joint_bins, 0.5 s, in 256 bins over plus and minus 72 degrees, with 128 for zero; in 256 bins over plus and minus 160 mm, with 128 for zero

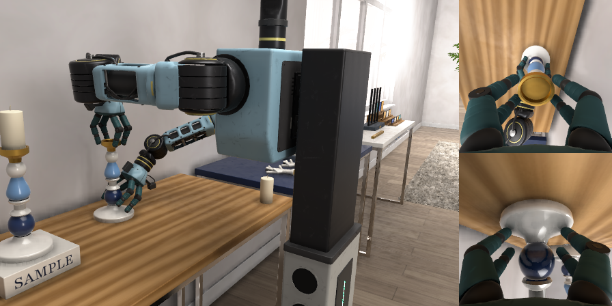R joints 65 18 -94 58 -61 37 26, 560 34 43, 12 70 -71, -98 18 0, 74, tips 18 -44 131, 19 46 131, -19 43 131, -19 -43 131. L joints 89 11 -83 63 86 -95 -123, 559 45 243, 0 0 -100, 99 11 0, 49, tips 19 33 130, 19 -32 131, -19 -31 131, -19 32 131. Torso joints 750. Base. Camera -385 826 485, 54 -81 -23, -83 -56 3

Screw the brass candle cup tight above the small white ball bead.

128 128 128 128 128 128 128 162 128 128 128 128 128 128 128 128 128 128 128 128 127 128 130 129 126 127 231 112 128 128 128 128 127 128 128 126 128 128 129 128 128 128 128 128
